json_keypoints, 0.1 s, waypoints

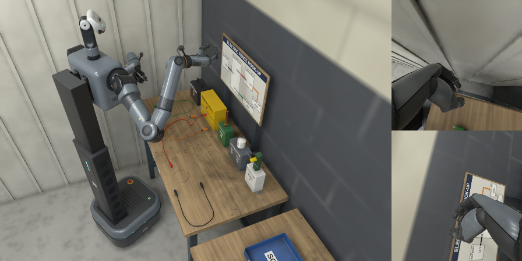R 465 -434 1507, 95 20 25, 28 -89 -36, 23, tips 16 27 124, 25 66 124, 6 67 125, -13 40 67. L 498 228 1012, 41 -44 -80, 18 -82 54, 23, tips 17 -27 124, 25 -67 125, 6 -67 125, -13 -40 67. Base. Camera -619 -1347 2246, 53 51 -68, 68 -73 -1
{"right": {"points": [351.0, -458.0, 1477.9, 458.9, -415.1, 1515.1, 470.9, -453.7, 1499.6], "thumb": [16.3, 26.8, 123.5], "index": [25.3, 66.3, 124.3], "middle": [5.6, 66.8, 124.7], "ring": [-13.1, 40.3, 66.7]}, "left": {"points": [448.8, 280.6, 1107.4, 502.0, 210.3, 1023.2, 494.3, 245.6, 999.9], "thumb": [16.8, -27.1, 123.5], "index": [25.3, -66.6, 124.6], "middle": [5.6, -66.8, 124.5], "ring": [-13.1, -40.1, 66.5]}, "base": [0.0, 0.0, 0.000]}

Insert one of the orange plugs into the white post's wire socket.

{"right": {"points": [375.1, -437.9, 1450.0, 470.5, -389.5, 1508.3, 490.5, -419.6, 1484.8], "thumb": [16.4, 26.7, 123.6], "index": [24.8, 66.4, 124.3], "middle": [5.6, 66.3, 124.0], "ring": [-13.1, 40.3, 66.8]}, "left": {"points": [448.9, 280.5, 1107.3, 502.1, 210.1, 1023.1, 494.4, 245.6, 999.6], "thumb": [16.3, -26.6, 123.8], "index": [25.2, -67.5, 124.4], "middle": [5.6, -66.6, 124.5], "ring": [-13.2, -40.0, 66.6]}, "base": [0.2, 0.0, 0.001]}
